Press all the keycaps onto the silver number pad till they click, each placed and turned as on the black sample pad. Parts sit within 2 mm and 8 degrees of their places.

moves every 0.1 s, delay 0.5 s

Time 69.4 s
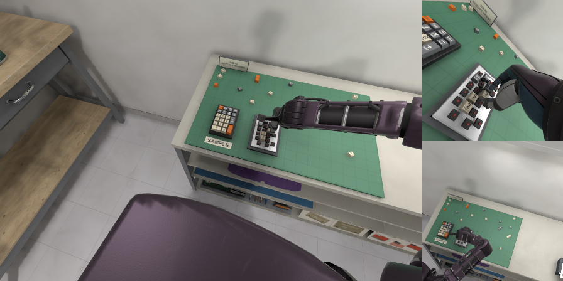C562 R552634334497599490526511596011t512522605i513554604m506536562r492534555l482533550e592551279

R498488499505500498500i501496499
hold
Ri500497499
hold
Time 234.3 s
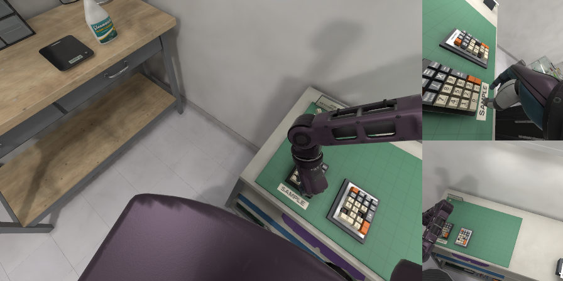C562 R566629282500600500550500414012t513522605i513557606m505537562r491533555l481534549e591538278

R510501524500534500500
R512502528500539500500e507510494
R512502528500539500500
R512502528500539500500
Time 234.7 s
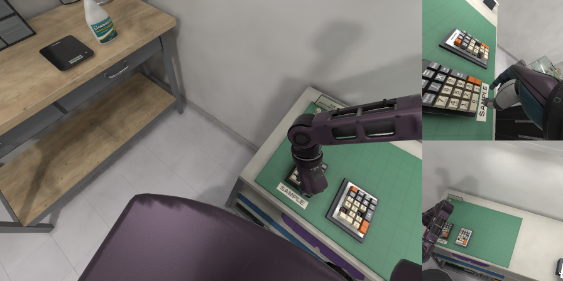C562 R566630282500600500548500413012t513522605i513557606m505537562r491533555l481534549e591538278

R512502528501539500500
R513502528501539500500e504513496
R512501528501539500500e502511500
R512501528500540500500
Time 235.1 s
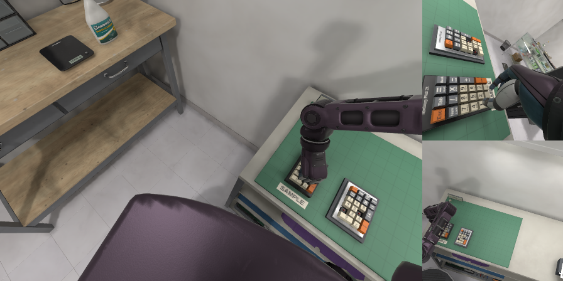C562 R570630289500600500516500401012t513522605i513557606m505537562r491533555l481534549e593542276

R511502528500539499500
R512502528501539499500
R512502528501539499500
R513502528501540500500e505520492
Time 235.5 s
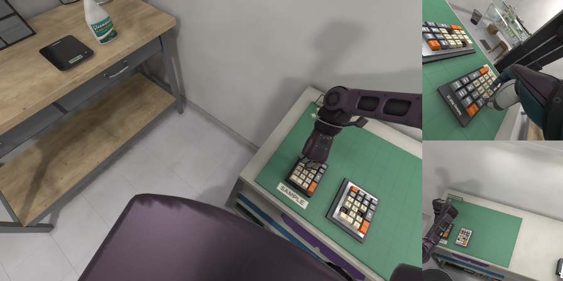C562 R575631302500600499459499409012t513522605i513557606m505537562r491533555l481534549e595547275

R512502528500539500500e503519492
R512502527500539500500e504518491
R512502528501539499500
R512502528501540499500
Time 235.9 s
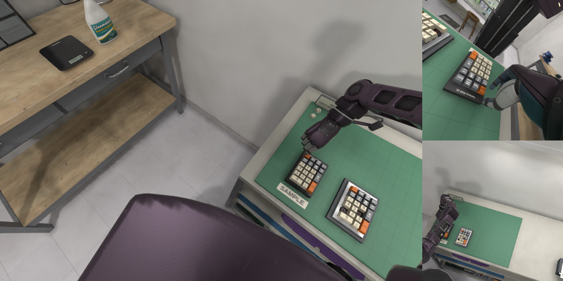C562 R580632313500600499418499442012t513522605i513557606m505537562r491533555l481534549e595553274

R512502528501540499500e505512492
R512502528501540500500e504509492
R512502528501540500500
R511501529501539499500
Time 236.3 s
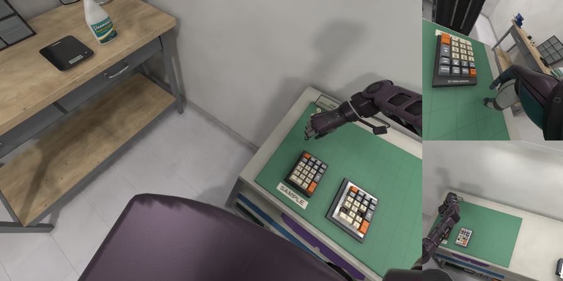C562 R585633324499600499400499491012t513522605i513557606m505537562r491533555l481534549e596560272

R511502529500539499500
R511502529501539499500
R511502528501539499500
R508501523501531499500
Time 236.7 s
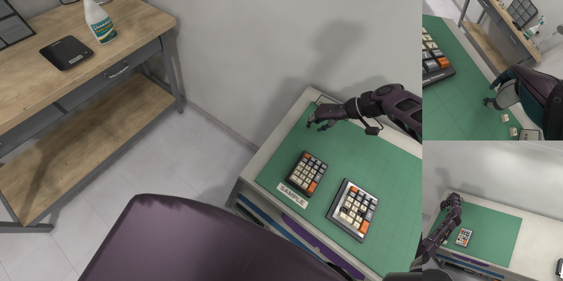C562 R590634335499600499410500543012t513522605i513557606m505537562r491533555l481534549e598564269

R505499517501522499500
R501499509501512499500
hold
hold
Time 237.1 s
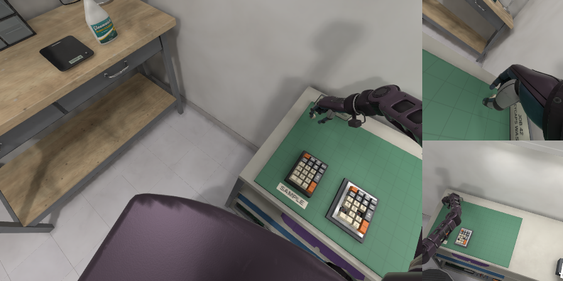C562 R596635346499600499444500583012t513522605i513557606m505537562r491533555l481534549e597564270

hold
hold
hold
hold
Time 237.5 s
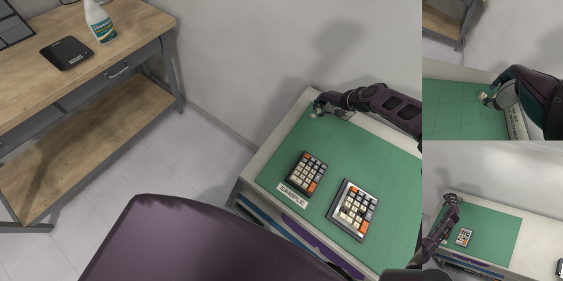C562 R599635353499600500474500597012t513522605i513557606m505537562r491533555l481534549e595562273

R499509500500499500500
R500518501500498500500
R499520501
R499513500t500506500i500494500l501499501
R499506499500500499500
Rt500506500i501493500
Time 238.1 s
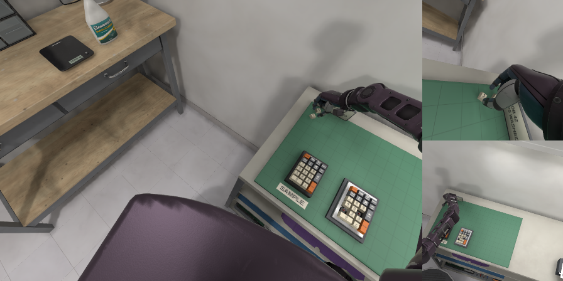C562 R598635353500600500474500597012t513522605i513557606m505537562r491533555l481534549e595562273

Rt500505500i501493500
Rt500503499i501495499
R498500500t500506498i501492497m500500498r500500498l500500498
Rm500500497
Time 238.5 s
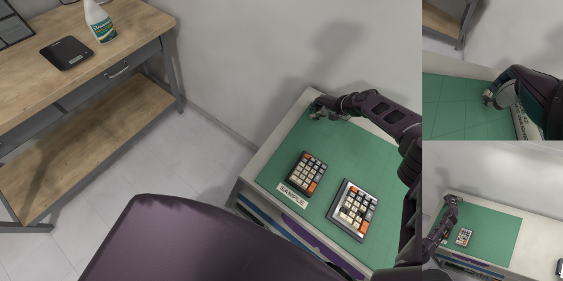C562 R599642353499600500473500596009t513524605i513554606m505537562r491533556l482533550e592568274

Rt501507498i501494498r500500497
Rm500500497l501500498
Rr500500497
R499494499
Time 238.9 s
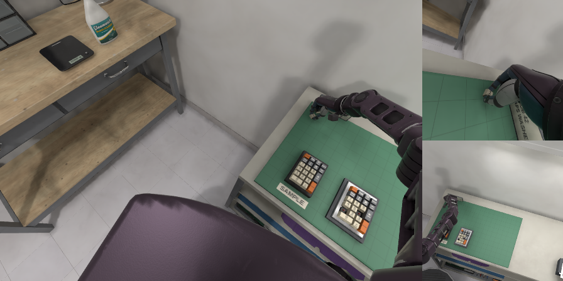C562 R599642353500600500473500596005t513527605i513551607m505537562r491533556l482533550e591569275

R499485499m500500498r500501498l500501498
R499481494500502500500
R498486484500505500500
R498493477500507500500
R498496476500507500500
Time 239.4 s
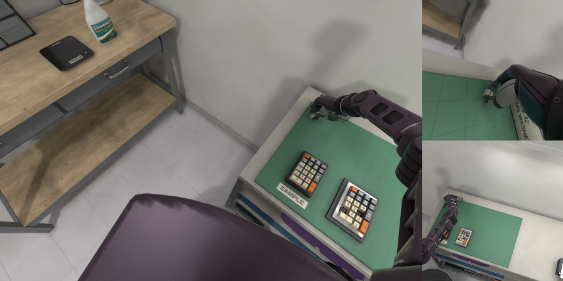C562 R599642354500600500473500596005t513527605i513551606m505537558r492533552l482533547e591569275

R498497479500507500500
R498497481500506500500
R498497482500506500500e506481493
R498497481500505500500
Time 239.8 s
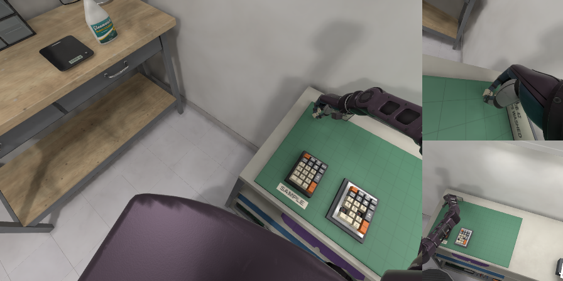C562 R599637350500600500477500597005t513527605i513551606m505537557r492534550l482534545e596562272

R499497481499506500500e502479496
R498497480499506500500e501480497
R497497481499506501500e508491486
R496498482500505501500e514504477
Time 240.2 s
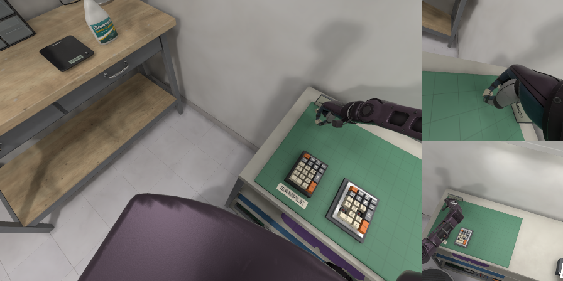C562 R598636342500600500485500599005t513527605i513551606m505537557r492534550l482534545e601552267

R497497482500506500500e517510470
R498498482500506500500
R498497482500506500500
R498497483500505500500
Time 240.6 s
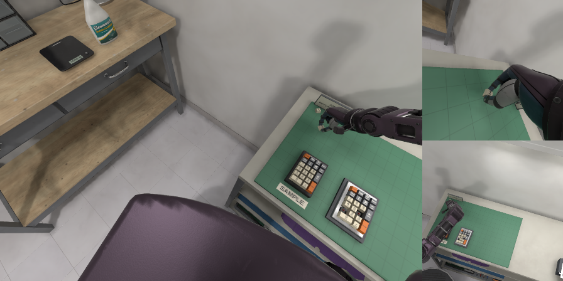C562 R599635335500600500493500600005t513527605i513551606m505537557r492534550l482534545e602544266

R498497482500505499500
R498496469500510500500e512514459
R497494451500515500500e514515442
R498494437500520500500e511514435
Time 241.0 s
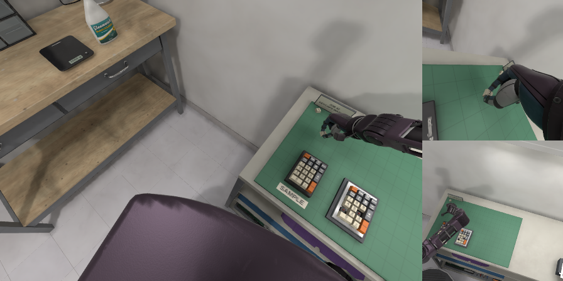C562 R598634329499600500500500600005t513527605i513551606m505537557r492534550l482534545e607547256

R497496433500521500500e506507438
R496499434500521500500
R496501434499521500500
R496501434499521500500
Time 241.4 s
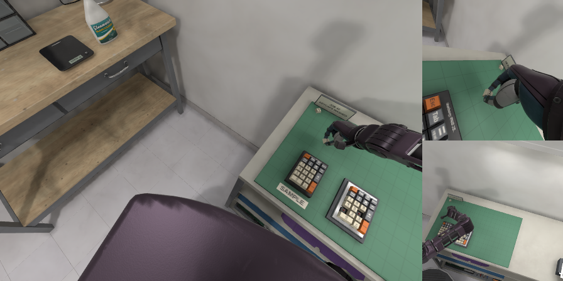C562 R598633319499600500511500599005t513527605i513551606m505537557r492534550l482534545e612551245

R497501434499521500500
R497502443499518500500
R497503458499513500500
R497503476499507500500t502507498m500500499r500501499
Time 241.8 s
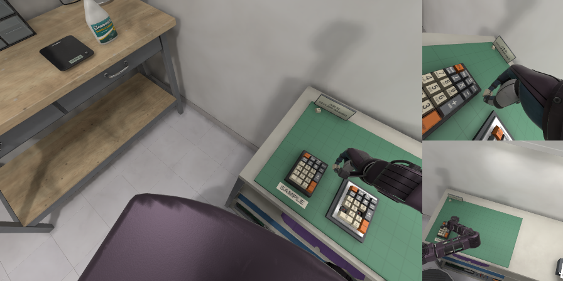C562 R597632297500600501535499594005t513527605i513551606m505537557r492534550l482534545e614555221

hold
R499501498
hold
hold
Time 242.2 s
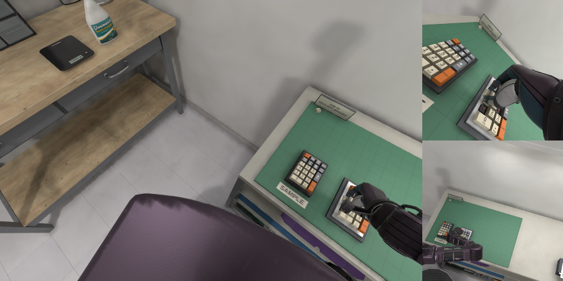C562 R597632271500600501560499580005t513527605i513551606m505537557r492534550l482534545e611555202

hold
R499500501500501500500
hold
hold
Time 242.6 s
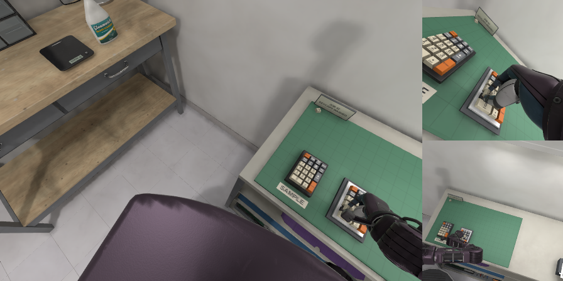C562 R596632266500600500564500577004t514527605i513551606m505537556r492535550l482534545e610554197

hold
hold
hold
R500500501
Rt500506498
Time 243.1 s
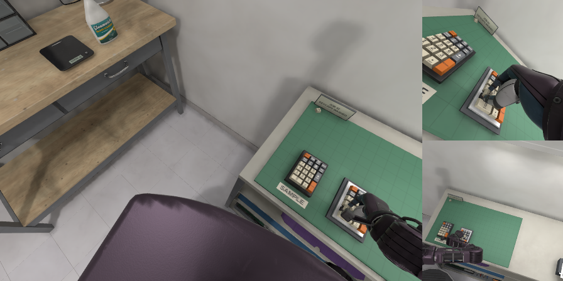C562 R596633266500600500564500577004t514527605i513551606m505537556r492535550l482534545e610554197

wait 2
R499501500
R500502500
R500503500
R500503501t500505499i500495498
R499502501t500502500i500498500
R499501501t500499500i500501500
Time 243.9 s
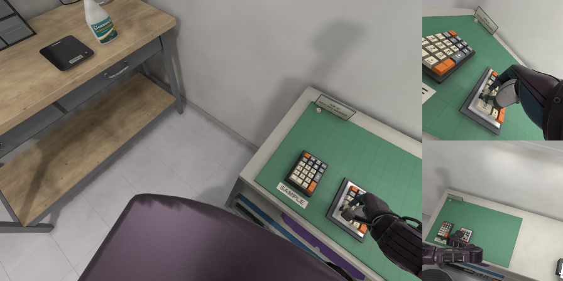C562 R597633266500600500564500577004t514527604i513551606m505537556r492535550l482534545e610554197

R499501500t500497500i500503500
Rt500495500i500505500
Ri500505500
Rt500498500
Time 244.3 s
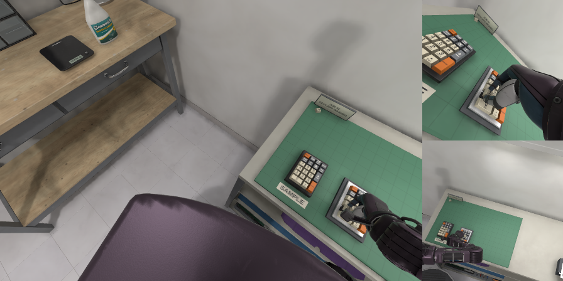C562 R597634266500600500564500577005t514527604i513551606m505537556r492535550l482534545e610554198

Ri499504500
hold
Ri499503500
hold
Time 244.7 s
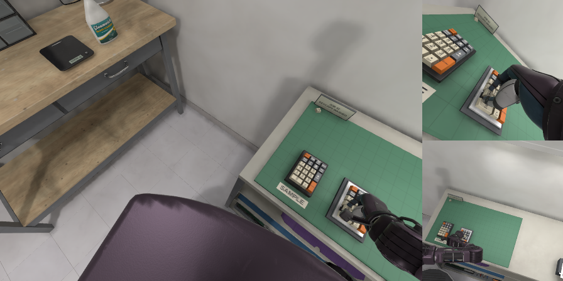C562 R597634266500600500564500577008t513525605i513552606m505537556r492535550l482534545e610555198

Ri500502500
R499498500499500501500
R498496499498500502500t500501500
R496495496496499504500m500500501r500500501l500500501
R492496492493499506500i500499500m500499504r500500502l500499502
R492497491493500506500t499500500m500500505l500499503
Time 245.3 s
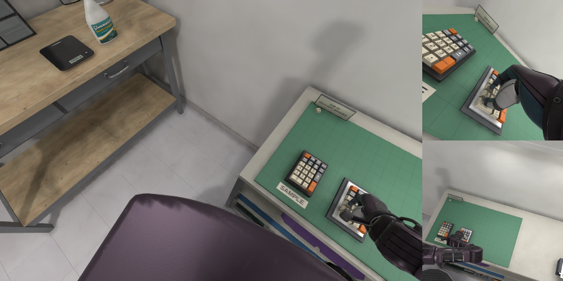C562 R597634266500600500564500577013t513522605i513557605m505537556r492535550l482534545e610555198

R495500495i500498500m500500502r500500502l500499503
R498504499m500500502l501500503
R499507501m500500502r500500502
R499508501
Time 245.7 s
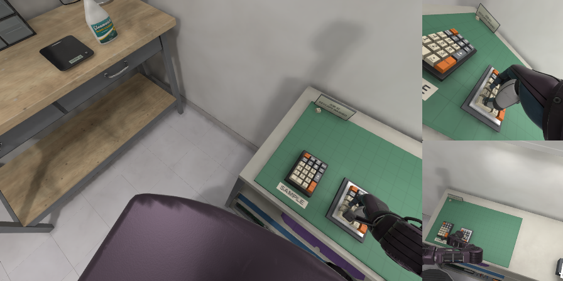C562 R596633265497600496564505577013t513523605i513559605m505537556r492535550l482534545e610554197

R499509500m500500502r500500502
R499509499
Ri500502501
R498508498r500499501
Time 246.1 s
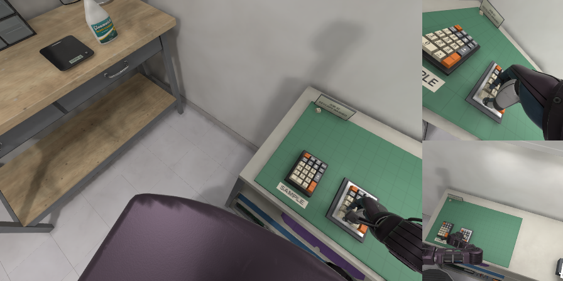C562 R594633263492599491564511576012t513523605i513557605m505536560r492535553l482533549e610554196

Ri500503501
hold
R498507498i500504502
R498500498i500504502
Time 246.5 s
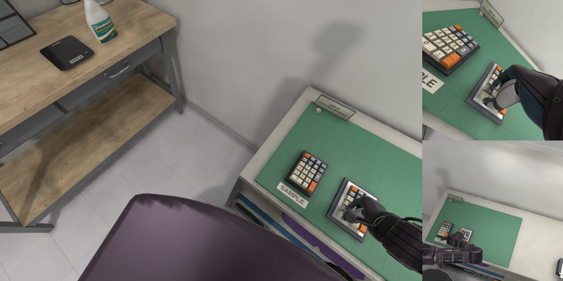C562 R595634264493600493564510577010t513523605i513555604m505536562r492534554l482533550e610554197

R498494500i500504502
R500493510500502501500i500504501
R502495522503505501500i500500499
R504498539507510502500i500498499
R506500552509514503500e512505547
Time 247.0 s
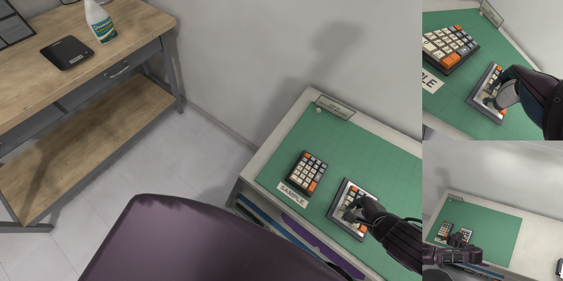C562 R595634264494600493564509577011t513522605i513555604m505536562r492534555l482533550e610554197

R507500560510515503500e511504555
R508499562510516503500e507505555
R507499561510516502500
R507500560510516502500
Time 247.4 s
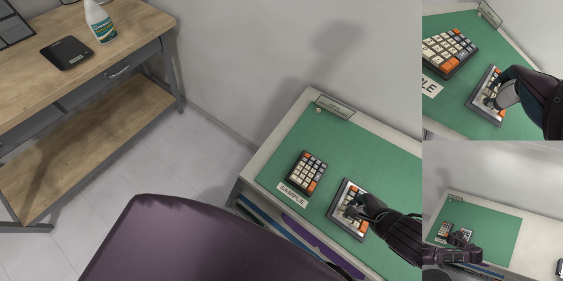C562 R595632266492599494566510575013t513522605i513559606m505536562r492534555l482533550e610554198

R507502559510515501500
R507503560510515502500e492511549
R507504561510515502500e488511551
R507504561509516503500
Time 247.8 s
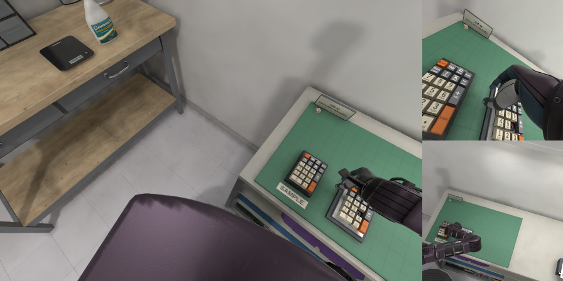C562 R597632288488599508578505562012t513522605i513557605m505536562r492534555l482533550e614556217

R506504560509515502500
R506504559509515502500
R506504559510515501500e473516546
R506505557510515501500e469514545
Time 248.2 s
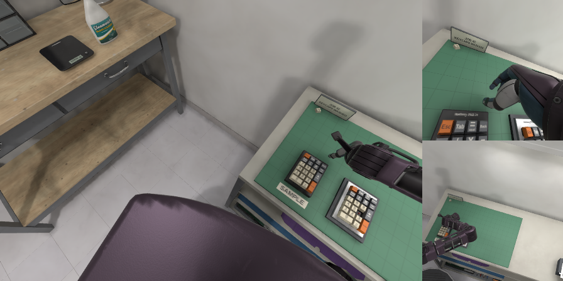C562 R600633311488597523589501545012t513522605i513557605m505536562r492534555l482533550e613561237

R505503547508512500500
R503502533506509500500
R502501516
R501500505
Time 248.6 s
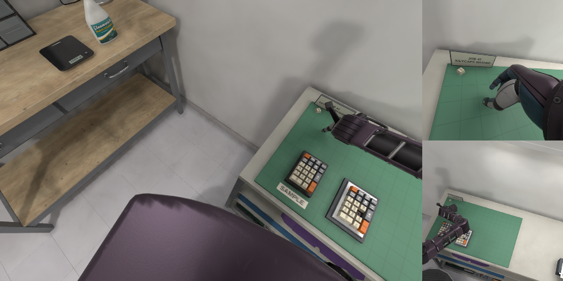C562 R603635335490593536597500526012t513522605i513557605m505536562r492534555l482533550e605566255

hold
hold
hold
hold
